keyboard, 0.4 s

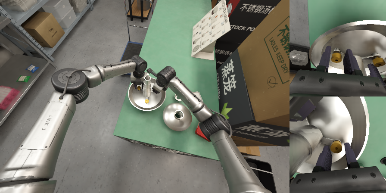R 81 623 353, -16 98 11, 57 0 82, 33. L -36 623 375, -1 98 -19, 100 0 -8, 33. Base. Camera 716, 0 90 43, 100 0 0

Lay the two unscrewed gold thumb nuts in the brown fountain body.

R> x33 L> x33
